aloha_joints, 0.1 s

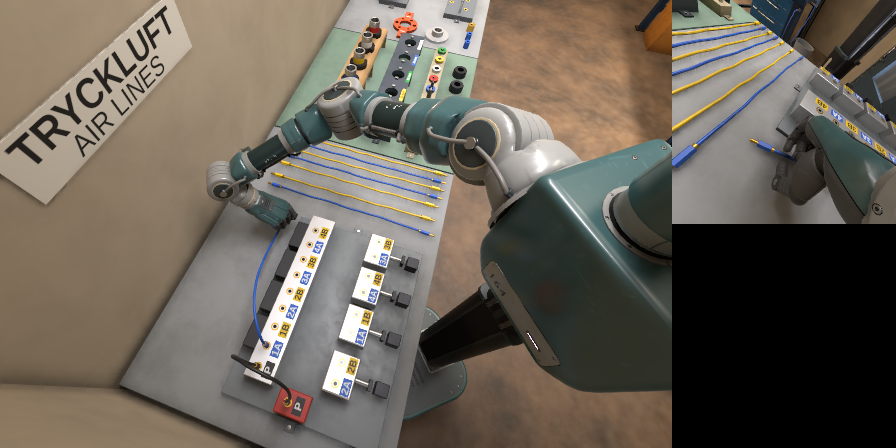R joints 27 61 -46 69 -97 99 35, 348 -453 26, -2 -13 -99, -84 55 -5, 7, tips 17 31 107, 18 63 108, 6 44 74, -9 41 66, -21 39 59. Torso joints 846. Base. Camera 366 25 821, -18 -45 -88, -94 35 2
[0.473, 1.063, -0.809, 1.211, -1.686, 1.730, 0.618, 0.07, 0.017, 0.031, 0.107, 0.018, 0.063, 0.108, 0.006, 0.044, 0.074, -0.009, 0.041, 0.066, -0.021, 0.039, 0.059, 0.846, 0.000, 0.000, 0.000]

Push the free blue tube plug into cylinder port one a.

[0.475, 1.058, -0.812, 1.205, -1.694, 1.721, 0.614, 0.08, 0.017, 0.031, 0.107, 0.018, 0.063, 0.108, 0.006, 0.043, 0.074, -0.010, 0.041, 0.066, -0.022, 0.039, 0.059, 0.846, 0.000, 0.000, 0.000]
